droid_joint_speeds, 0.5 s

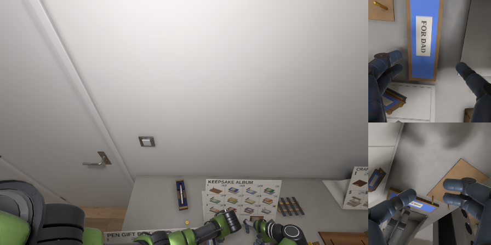R joints 37 -14 97 45 -91 99, 326 -292 108, -13 22 -97, -68 -73 -7, 36, tips 0 -27 130, 12 26 130, -12 26 131. L joints -56 13 62 -11 -112 -27, 290 -89 65, -11 -4 -99, -17 98 -2, 83, tips 0 50 146, 12 -49 146, -12 -49 147. Torso joints 831. Base. Camera 115 14 1043, 72 15 -67, 20 -98 0

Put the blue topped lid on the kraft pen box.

[0.00, 0.00, -0.01, 0.00, 0.00, 0.00, 0.71, 0.000, 0.000, 0.000, 0.000, 0.000, 0.000, 0.000, 0.000, 0.000, -0.19, 0.00, 0.00, 0.03, -0.03, 0.30, 0.34, 0.000, 0.000, 0.000, 0.000, 0.000, 0.000, 0.000, 0.000, 0.000, 0.000, 0.000, 0.000, 0.000]
